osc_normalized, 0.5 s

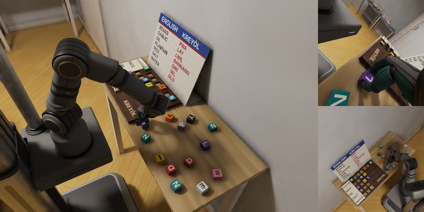R 348 -30 32, 0 0 -100, -2 100 0, 26, tips 12 20 104, 18 58 105, 3 59 105. Base. Camera 102 -632 755, 34 64 -69, 88 -47 0

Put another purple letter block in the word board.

[-0.001, 0.001, 0.163, 0.000, 0.000, 0.000, 0.73, 0.000, -0.007, 0.005, 0.000, 0.000, 0.000, 0.000, 0.000, 0.000, 0.000, 0.000, 0.000]
